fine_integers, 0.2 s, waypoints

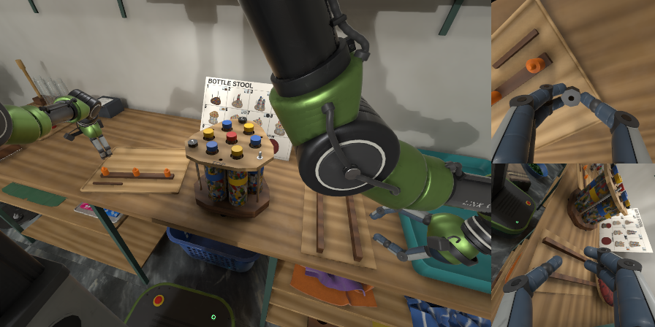R 232 -566 178, 41 74 -54, 63 19 75, 32, tips 0 -25 145, 12 24 147, -12 24 147. L 423 374 64, -1 -3 -100, 44 90 -3, 20, tips 0 19 144, 12 -18 146, -12 -19 146. Base. Camera -124 -343 604, 74 18 -64, 24 -97 0
23168,-56563,17780,12986,24158,15070,3179,0,-2488,14538,1152,2435,14677,-1152,2367,14700,42339,37387,6436,-7102,-30543,446,1990,0,1850,14429,1152,-1843,14634,-1151,-1856,14649,0,0,0

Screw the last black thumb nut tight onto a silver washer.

23156,-56566,17775,12972,24145,15086,3142,0,-2445,14556,1151,2446,14672,-1152,2357,14705,42139,36428,7113,-7232,-30499,434,487,0,237,13819,1152,-319,14108,-1152,-255,14040,0,3,2
